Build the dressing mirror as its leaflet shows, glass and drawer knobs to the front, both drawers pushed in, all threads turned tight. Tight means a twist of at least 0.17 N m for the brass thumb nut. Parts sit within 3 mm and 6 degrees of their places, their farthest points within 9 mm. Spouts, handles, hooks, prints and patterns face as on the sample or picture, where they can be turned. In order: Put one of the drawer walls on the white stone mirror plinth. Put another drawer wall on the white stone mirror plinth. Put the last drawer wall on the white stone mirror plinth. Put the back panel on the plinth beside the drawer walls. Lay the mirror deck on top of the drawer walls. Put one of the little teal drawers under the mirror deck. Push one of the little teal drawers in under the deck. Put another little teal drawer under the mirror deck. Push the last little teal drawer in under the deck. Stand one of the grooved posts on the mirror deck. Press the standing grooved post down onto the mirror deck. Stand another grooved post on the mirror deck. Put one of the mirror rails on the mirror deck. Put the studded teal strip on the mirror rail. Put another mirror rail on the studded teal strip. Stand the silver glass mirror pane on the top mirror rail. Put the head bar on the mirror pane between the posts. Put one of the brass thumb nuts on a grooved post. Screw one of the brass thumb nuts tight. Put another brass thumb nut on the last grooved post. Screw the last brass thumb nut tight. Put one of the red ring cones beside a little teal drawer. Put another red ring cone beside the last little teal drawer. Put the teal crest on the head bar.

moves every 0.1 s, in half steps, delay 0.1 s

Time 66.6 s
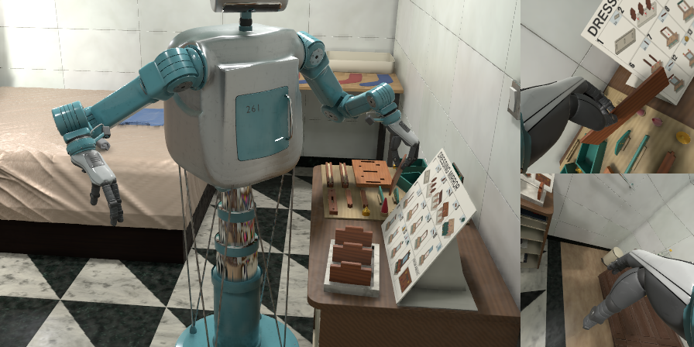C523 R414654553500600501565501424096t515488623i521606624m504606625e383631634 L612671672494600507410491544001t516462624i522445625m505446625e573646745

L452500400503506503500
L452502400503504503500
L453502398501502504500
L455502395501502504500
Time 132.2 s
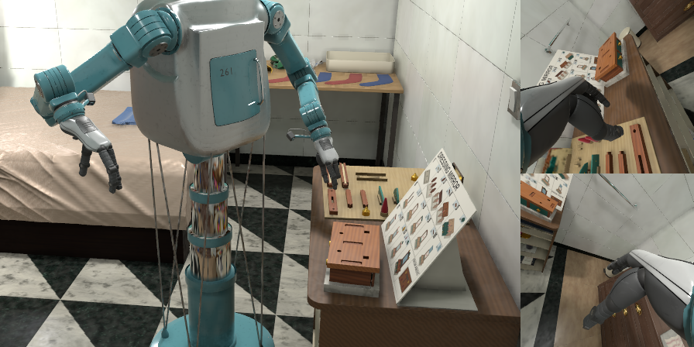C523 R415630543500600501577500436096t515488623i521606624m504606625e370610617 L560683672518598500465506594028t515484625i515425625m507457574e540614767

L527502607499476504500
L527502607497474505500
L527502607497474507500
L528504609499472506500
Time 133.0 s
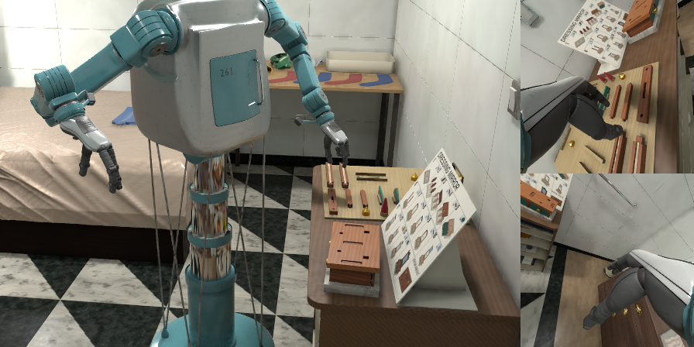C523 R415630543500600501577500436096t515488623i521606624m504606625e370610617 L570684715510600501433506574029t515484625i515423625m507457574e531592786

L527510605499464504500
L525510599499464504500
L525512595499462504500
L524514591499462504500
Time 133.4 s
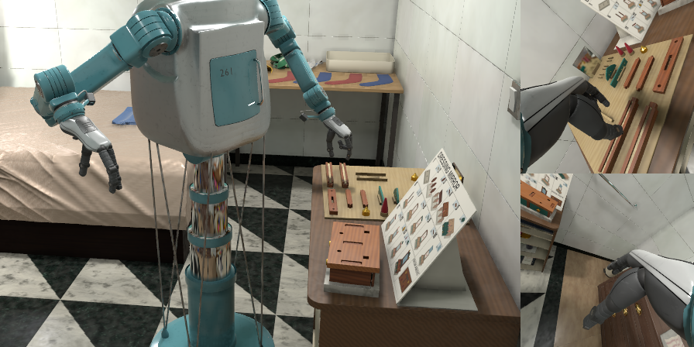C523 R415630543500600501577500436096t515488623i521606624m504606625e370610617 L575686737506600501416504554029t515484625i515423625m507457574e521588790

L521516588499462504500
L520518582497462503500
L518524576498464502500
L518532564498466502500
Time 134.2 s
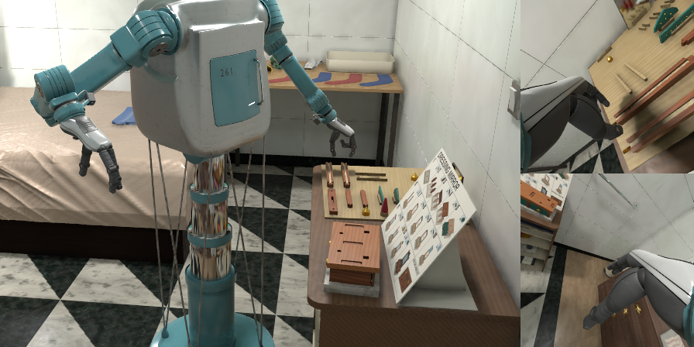C523 R415630543500600501577501436096t515488623i521606624m504606625e370610617 L582697767500600499400500508029t515484625i515423625m507457574e514595789

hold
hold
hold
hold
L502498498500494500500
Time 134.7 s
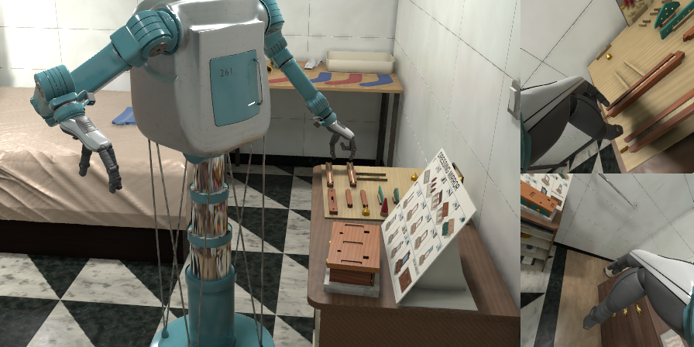C523 R415630543500600501577501436096t515488623i521606624m504606625e370610617 L582699767500600499400500508029t515484625i515423625m507457574e514597788

L505494497500488500500
L516484501500482500500
L526476507502482500500
L533480509502496500500
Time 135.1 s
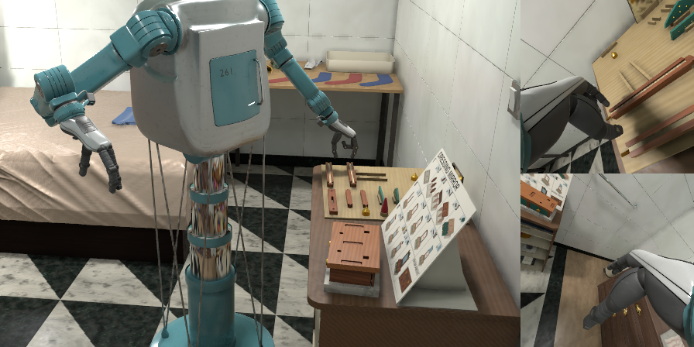C523 R415630543500600501577501436096t515488623i521606624m504606625e370610617 L585696767500600500400500498029t515484625i515423625m507457574e514597788

L533490509500512500500
L522502508500518500500
L509510504500516500500
L502516502500510500500
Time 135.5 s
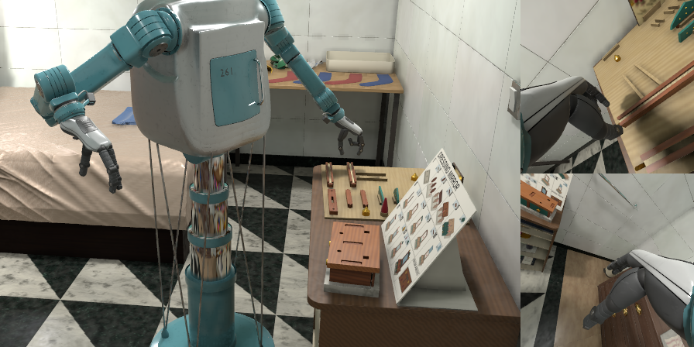C523 R415630543500600501577501436096t515488623i521606624m504606625e370610617 L590695768500600500400500505029t515484625i515423625m507457574e520594788

L500518500
L500514498
hold
hold
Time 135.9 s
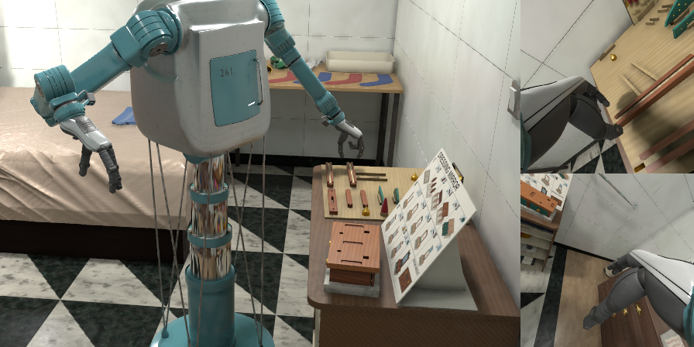C523 R415630543500600501577501436096t515488623i521606624m504606625e370610617 L590698768500600500400500508029t515484625i515423625m507457574e521596787

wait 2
L500516500t500494500i500506500
L500532500t500489500i500511500
L500538502t500488500i500512500
L500532502t500489500i501512500
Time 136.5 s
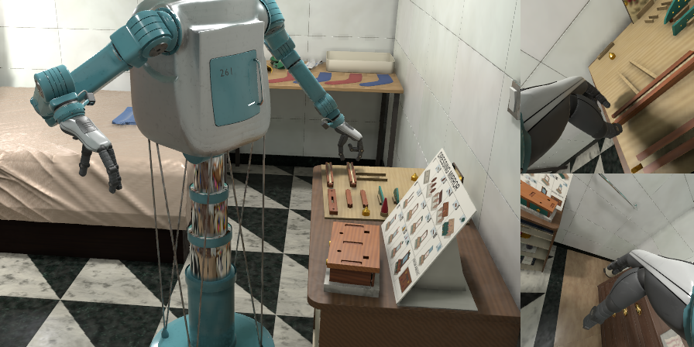C523 R415630543500600501577501436096t515488623i521606624m504606625e370610617 L590702768500600500400500508018t515477625i515430626m507457574e521601785

L500522500i500506500
L500512500i500505500
L500506500t500497498i500505498
L500504500t501492497i502509497m500500498
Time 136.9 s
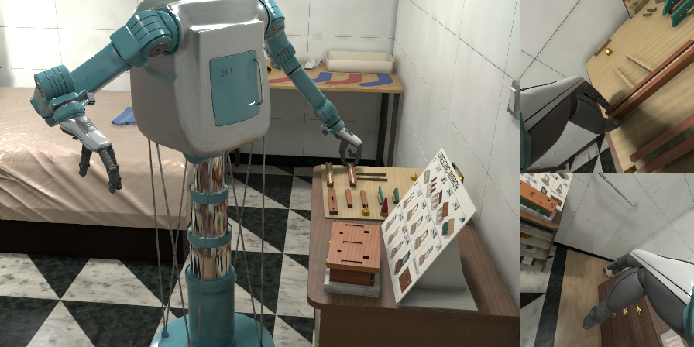C523 R415630543500600501577501436096t515488623i521606624m504606625e370610617 L590706768500600500400500508009t515471625i515437626m507457574e521603783

L498504500t501488496i502512496m500500497
L498504500m500500497
Lt501488497i502512496m500500497
L500502500m500500497
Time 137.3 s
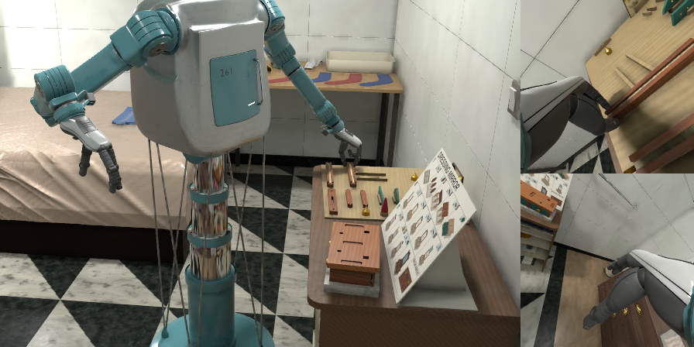C523 R415630543500600501577501436096t515488623i521606624m504606625e370610617 L590707768500600500400500508008t515470624i515438625m507457571e521604783

Lm500500497
hold
Lm500500497
L498504500
Lm500500497
hold
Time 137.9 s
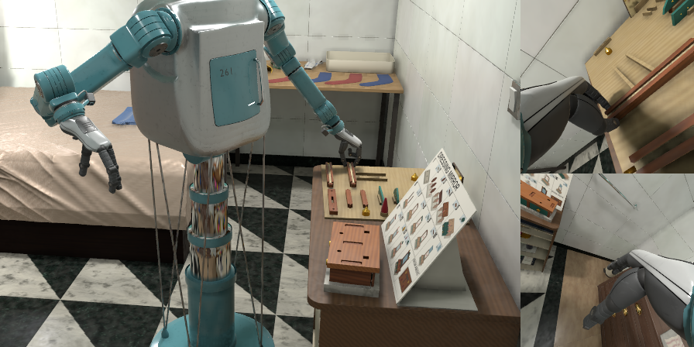C523 R415630543500600501577501436096t515488623i521606624m504606625e370610617 L590707768500600500400500508008t516470624i516438625m507456565e521604783

L498500500
L500488498m500499498
L499468496
L500442492
L499424486
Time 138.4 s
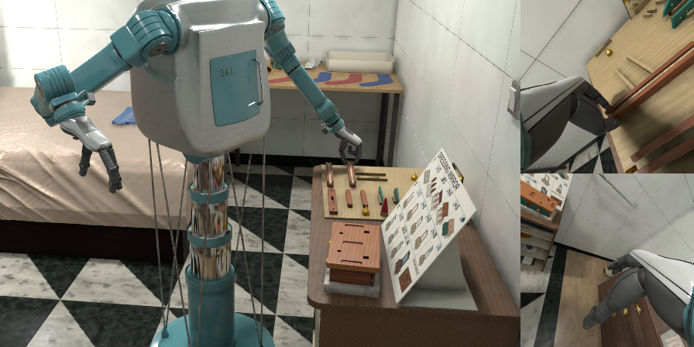C523 R415630543500600501577501436096t515488623i521606624m504606625e370610617 L590704768500600500400500508008t516470624i516438625m507456563e521601785

L499418478
L498420472
L497418468e458478513
L497412466e428510505
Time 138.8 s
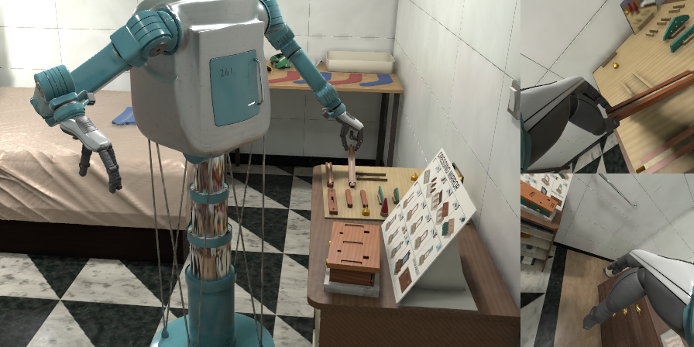C523 R415630543500600501577501436096t515488623i521606624m504606625e370609617 L590685763500600500400500508008t516470624i516438625m507455563e517588791

L494406462e431516501
L495404458500500500500e451510498
L497412460e467510497
L499426466e476518493
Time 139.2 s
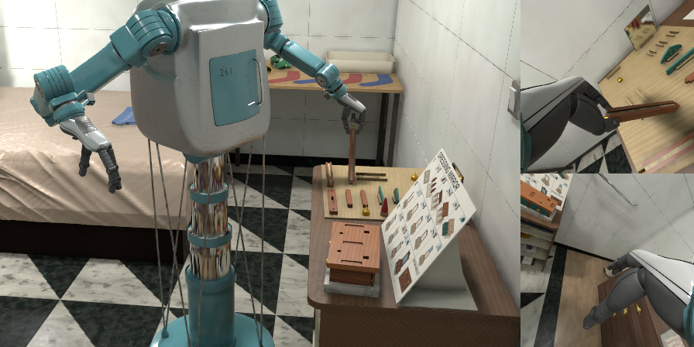C523 R414630543500600501577500436096t515488623i521606624m504606625e370609617 L589668756500600500400500508008t516470624i516438625m507455563e507590791

L498444462e481534488
L495464448500500498500e487556476
L495480428499502496500e493580460
L494490407499502494500e506586452
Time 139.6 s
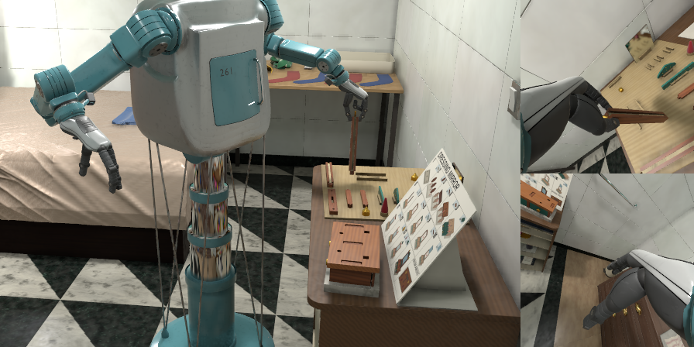C523 R415630543500600501577501436096t515488623i521606624m504606625e370609617 L588655747501600500400501508008t515470624i516438625m507455563e503597788

L493492393499502494500
L490494390499502494500
L490494390499502494500
L490492390
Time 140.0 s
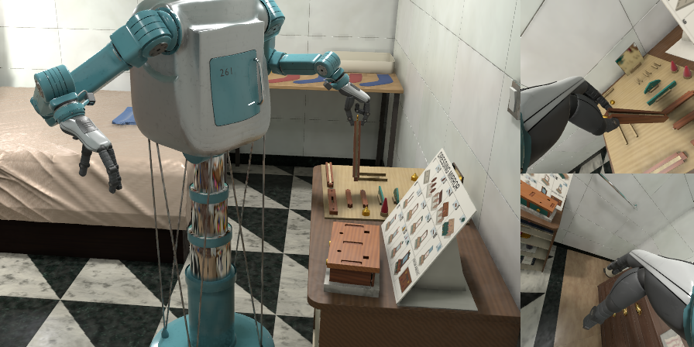C523 R415630543500600501577501436096t515488623i521606624m504606625e370609617 L587653725505600500401505509008t515470624i516438625m507455563e507613779

L490490390499502496500
L490490390499502494500
L491490391499502494500
L489488392497502495500
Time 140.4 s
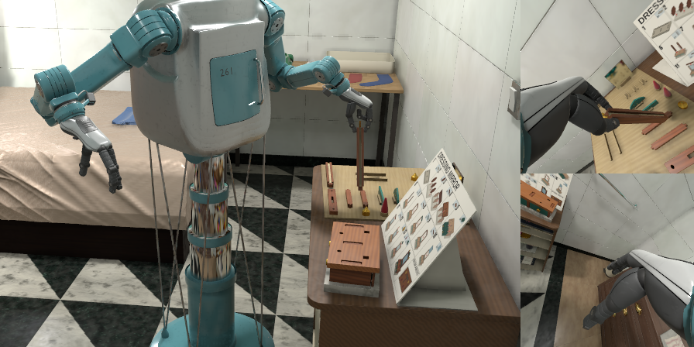C523 R415630543500600501577501436096t515488623i521606624m504606625e370609617 L585652702509600500401509510008t515470624i516438625m507455563e519624765

L488486390497502495500
L490484390499502494500
L491482391499502496500
L489482392497504497500
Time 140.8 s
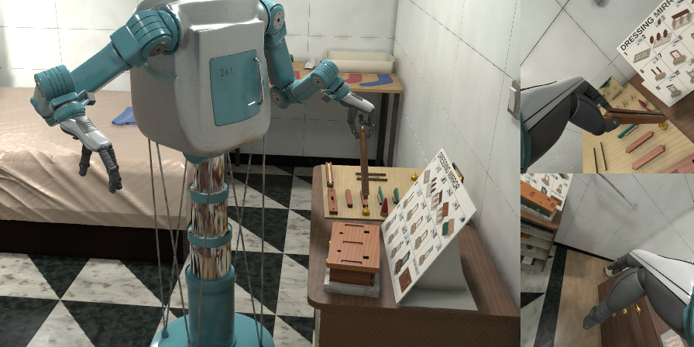C523 R415630543500600501577501436096t515488623i521606624m504606625e370609617 L583648676514599499402514511008t515470624i516438625m507455563e529635739

L489480392497504495500
L489478392499502494500e523502397
L489476392499502494500e525494398
L489476392499502494500e524486405
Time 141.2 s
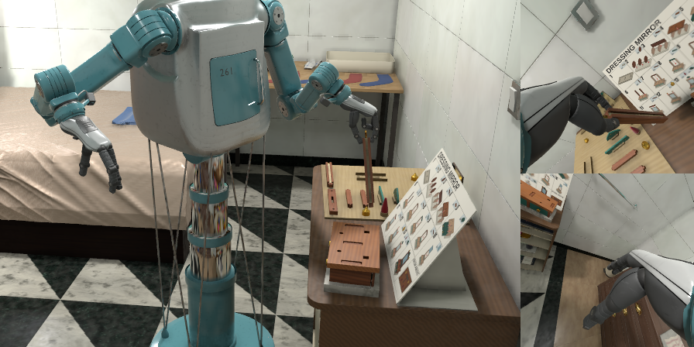C523 R415630543500600501577501436096t515488623i521606624m504606625e370609617 L581644656517599498402517513008t515470624i516438625m507455563e533637722

L489476394499502494500e517480406
L489476394499504494500t502488497i501511497e508476406
L487478394497504495500e501474410
L488482396497502495500
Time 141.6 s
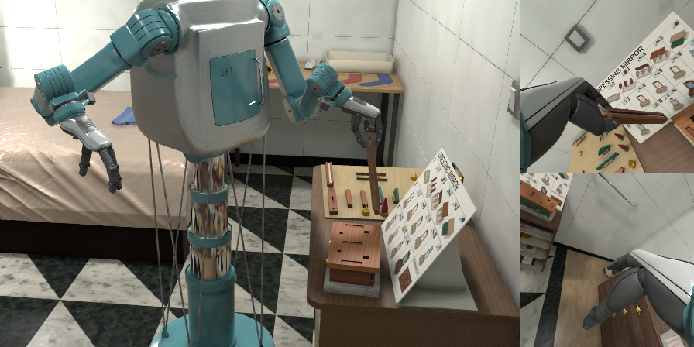C523 R415630543500600501577501436096t515488623i521606624m504606625e370609617 L579639630522598497403522514008t516470624i516438625m507455563e537631696

L489492410497502495500e499470431
L491504432e509474455
L495514460500502498500e512484479
L499524484
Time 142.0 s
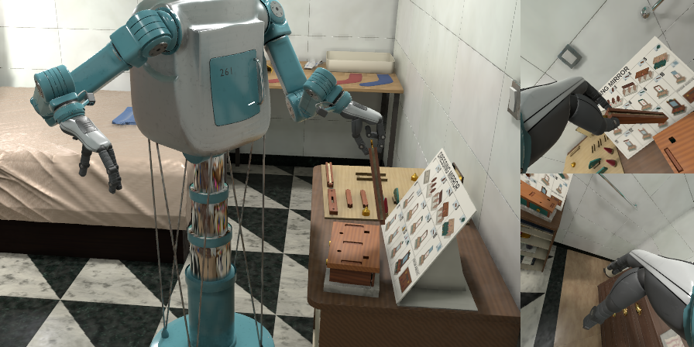C523 R415630543500600501577501436096t515488623i521606624m504606625e370609617 L577638613525597496404525515008t516470624i515438625m507456563e538626685

L499522496
hold
hold
hold
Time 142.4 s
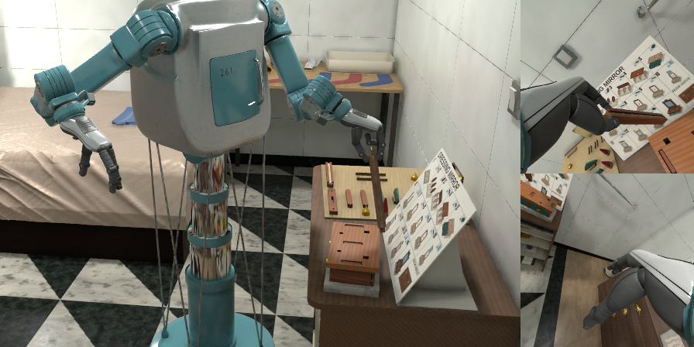C523 R415630543500600501577501436096t515488623i521606624m504606625e370609617 L577641611525597496404525516008t516470624i515438625m507456563e537627686

hold
hold
L488504503503500497500
L475510505509498494500e502498498
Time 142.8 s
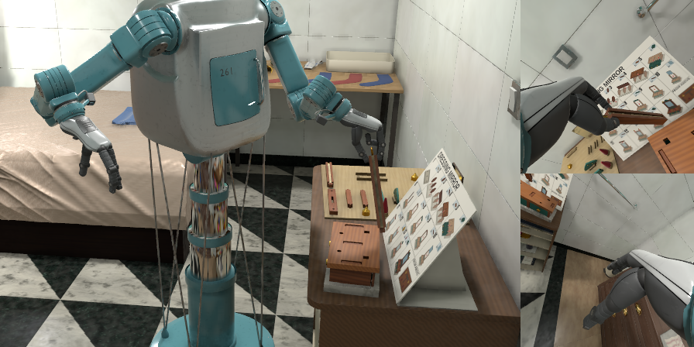C523 R415630543500600501577501436096t515488623i521606624m504606625e370609617 L577641611525597496404525516008t516470624i515438625m507456563e537627686

L460512507515498493500e507492492
L459514507517498492500e506492490
L468512511511498494500e499498496
L478508513505498497500e497504503
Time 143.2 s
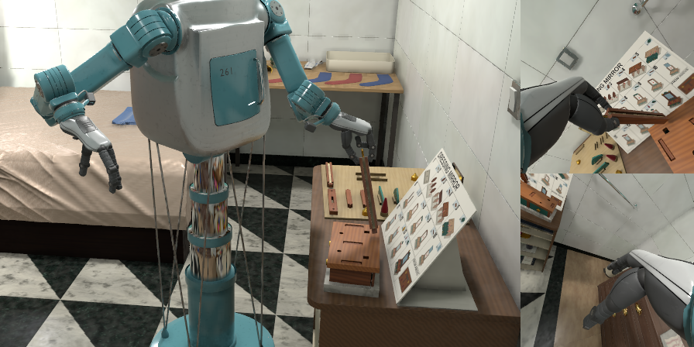C523 R415630543500600501577501436096t515488623i521606624m504606625e370609617 L570644613530595505406528517008t516470624i515438625m507456563e538626685

L485504516
L489504515
L491504516
L493504514t501489497i502513496
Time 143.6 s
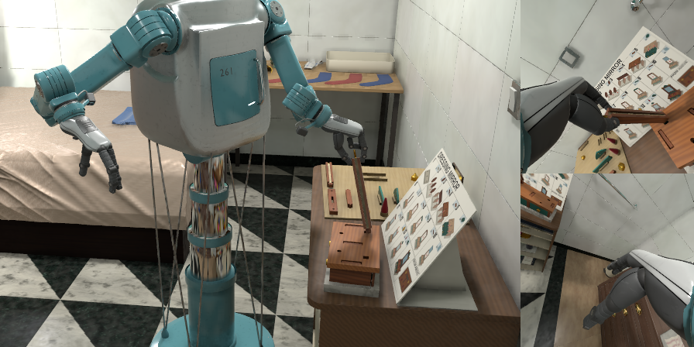C523 R415630543500600501577501436096t515488623i521606624m504606625e370609617 L567645616531595508406529517008t516470624i515438625m507456563e537627687

L495504507
L502504498501500504500
L515500483498504511500
L524492468496506517500e521480483
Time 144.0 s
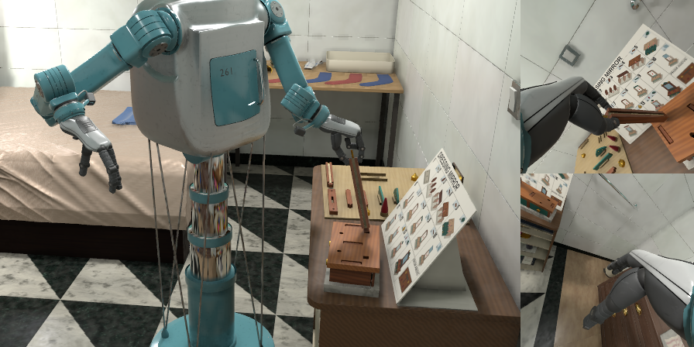C523 R415630543500600501577501436096t515488623i521606624m504606625e370609617 L566646617529595508405528517008t516470624i515438625m507456563e537627687

L529492463494506520500e524476478
L532496460494506522500e518476478
L532500458492506522500e513478477
L530502461492504522500e518474478
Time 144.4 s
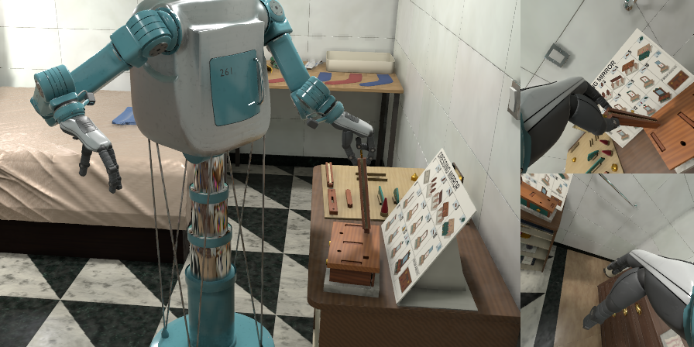C523 R415630543500600501577501436096t515488623i521606624m504606625e370609617 L571644610517598503403516520008t515470624i515438625m507456563e541623684

L526504468496502517500e520474481
L520504477497502513500e518478488
L510504488498502509500e509490496
Le504498499
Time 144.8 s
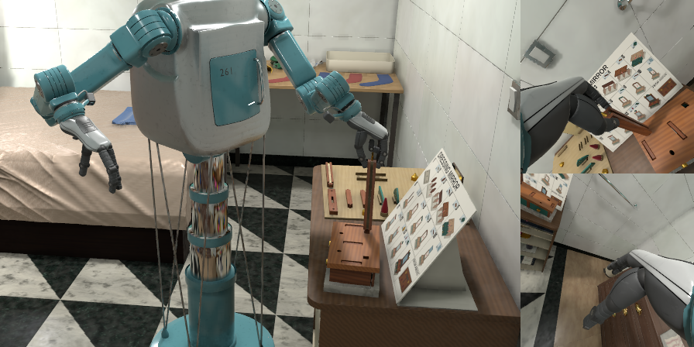C523 R415630543500600501577501436096t515488623i521606624m504606625e370609617 L576643603504600499403504522008t516470624i515438625m507455562e545617679

hold
L500506500
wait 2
Lt501485495i503516494m500500501
L500508500t502474490i505527488m500500502
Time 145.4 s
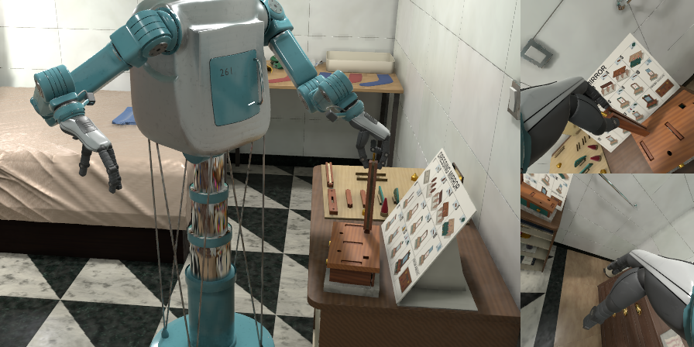C523 R415630543500600501577500436096t515488623i521606624m504606625e370609617 L576643603503600499403504522008t516470624i515438625m507455562e545617679

L500512500t504464483i507536481m500500501
L498516502502498502500t504464483
L498522502i507536480
L498524502t504464483
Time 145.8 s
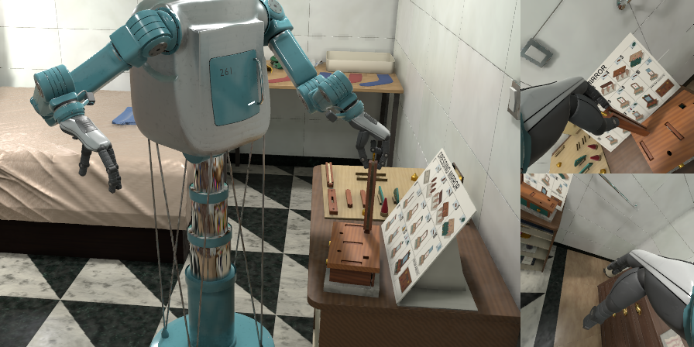C523 R414630543500600501577500436096t515488623i521606624m504606625e370609617 L576644603503600499402503521007t516469624i516439625m507455562e545617679

L499526504
hold
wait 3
L500518502
L500510502
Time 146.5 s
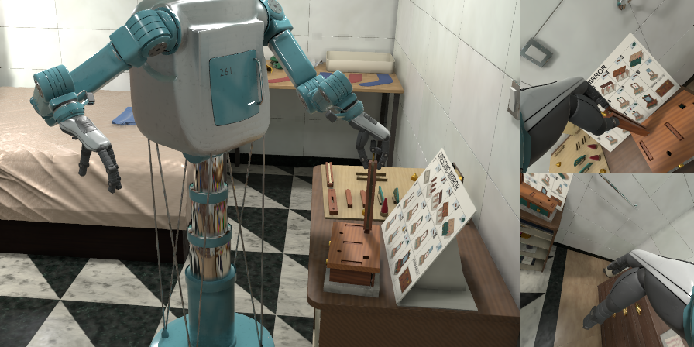C523 R414630543500600501577500436096t515488623i521606624m504606625e370609617 L576644603503600499402504521007t516469624i516439625m507455562e545617679

L500500502500500500500
L500490502
L501486506495500495500
L501486512488500492500
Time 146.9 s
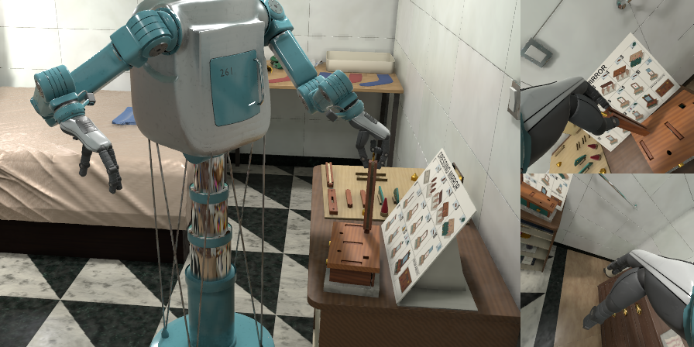C523 R415630543500600501577501436096t515488623i521606624m504606625e370609617 L576643603503600499402503522007t516469624i516439625m507455563e545618679

L501496524481498486500
L505504532476498483500
L503508532473498481500
L502506530476498483500
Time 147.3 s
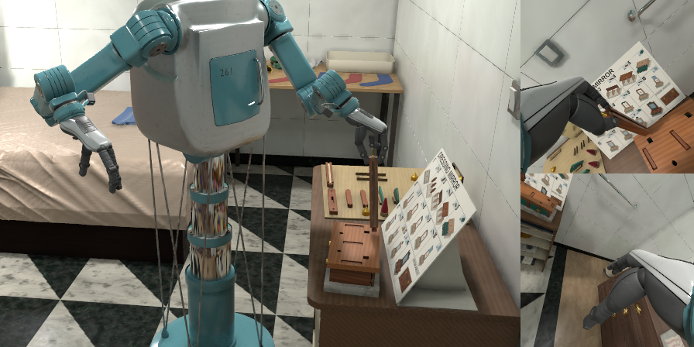C523 R415630543500600501577501436096t515488623i521606624m504606625e370609617 L577642607512598486403515519007t516469624i516439625m507455563e545623688

L501504522481498488500
L501504514488500492500
L501502506495500495500
hold
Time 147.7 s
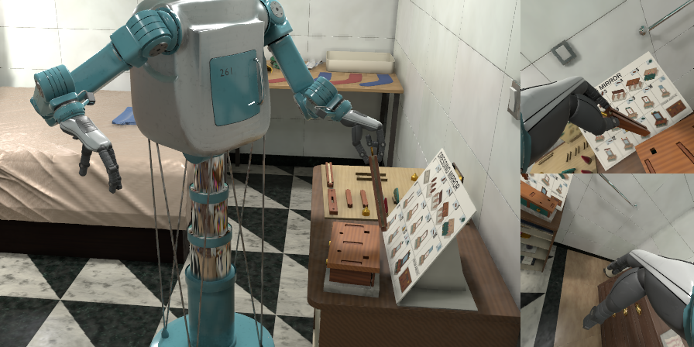C523 R415630543500600501577501436096t515488623i521606624m504606625e370609617 L578643612522593472405527516007t516469624i516439625m507455563e544629699

hold
hold
hold
L486504503e501500504
L473508508
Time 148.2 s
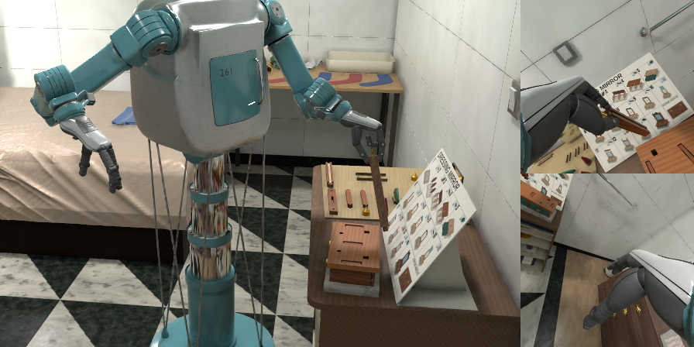C523 R415630543500600501577501436096t515488623i521606624m504606625e370609617 L578642611523593472405528515007t516469624i516439625m507455563e544629699

L464510512
L460512513502498498500
L466508512
L476508513
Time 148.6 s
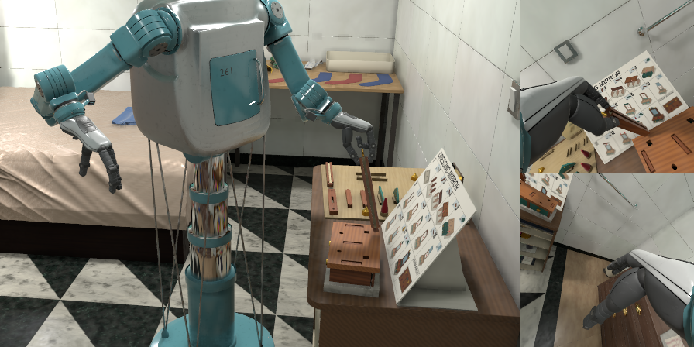C523 R415630543500600501577501436096t515488623i521606624m504606625e370609617 L571644613524593472405529515007t516469624i516439625m507455563e541630700

L487504515
L489504517
L491502516
L493504514
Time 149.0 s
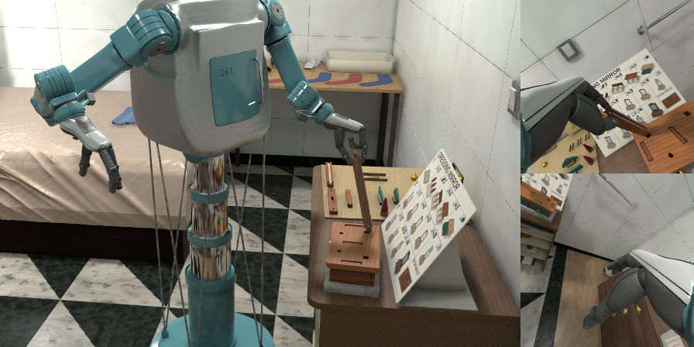C523 R415630543500600501577501436096t515488623i521606624m504606625e370609617 L567646617524593473405529515007t516469624i516439625m507455563e539632703

L497506507502500502500
L503504495505500503500
L514500479510500508500
L525498464517502513500
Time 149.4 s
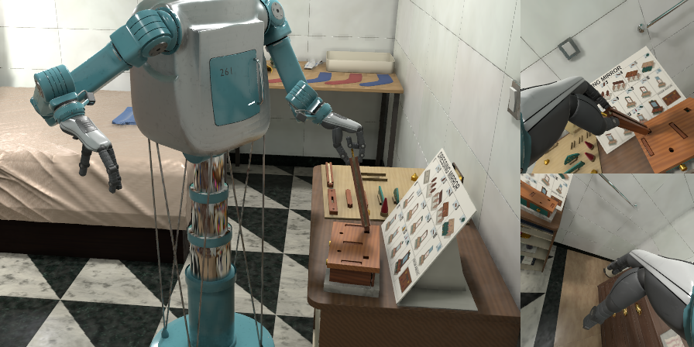C523 R415630543500600501577500436096t515488623i521606624m504606625e370609617 L566646618523594474405528515007t516469624i516439625m507455563e539632703

L531498456520500516500e521468436
L531500454520500518500
L531502454522500518500
L530506457522502516500
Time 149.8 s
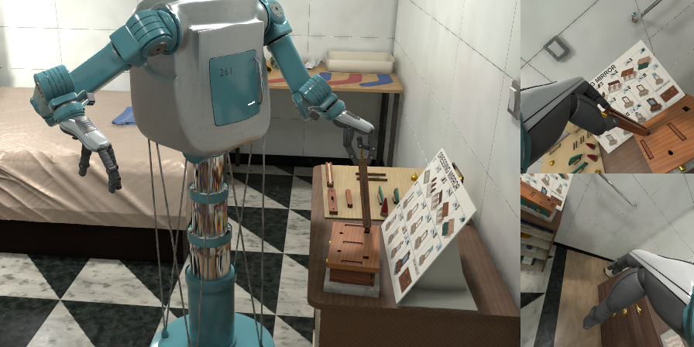C523 R414630543500600501577500436096t515488623i521606624m504606625e370609617 L571644610513598486403516518007t516469624i516439625m507455563e543626691

L523508464517500513500
L517508476512500510500e513468466
L510508488e511480485
hold
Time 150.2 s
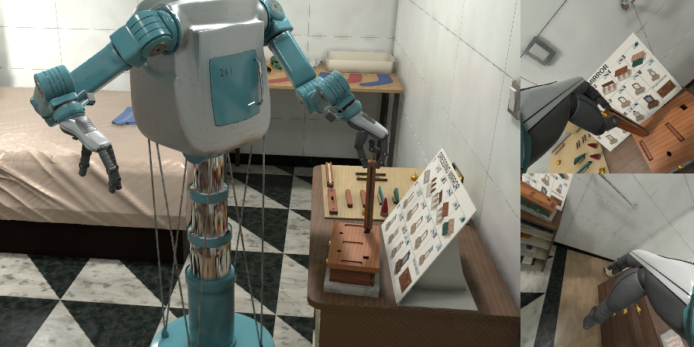C523 R414630543500600501577500436096t515488623i521606624m504606625e370609617 L576644603504600498402504520007t516469624i516439625m507455563e545618679

L500508500500500502500
hold
hold
L500510502
